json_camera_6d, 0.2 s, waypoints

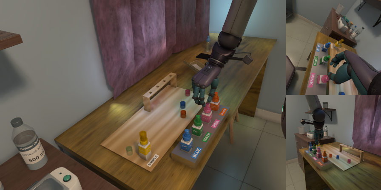R 237 22 821, 10 84 54, -85 35 -40, 23, tips 15 28 124, 24 65 125, 7 66 125, -10 40 66, -22 39 60. Base. Camera 635, -9 -84 -54
{"arm": {"position": [0.237, 0.022, 0.821], "rotation": [0.521, 0.417, -0.745, -0.848, 0.351, -0.396], "gripper": 0.023, "thumb": [0.015, 0.028, 0.124], "index": [0.024, 0.065, 0.125], "middle": [0.007, 0.066, 0.125], "ring": [-0.010, 0.040, 0.066], "little": [-0.022, 0.039, 0.060]}, "base": [0.000, 0.000, 0.000]}

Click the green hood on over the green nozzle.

{"arm": {"position": [0.206, 0.049, 0.788], "rotation": [0.528, 0.416, -0.740, -0.844, 0.349, -0.407], "gripper": 0.023, "thumb": [0.015, 0.027, 0.124], "index": [0.024, 0.066, 0.125], "middle": [0.006, 0.066, 0.125], "ring": [-0.010, 0.041, 0.065], "little": [-0.021, 0.039, 0.060]}, "base": [0.000, 0.000, 0.000]}
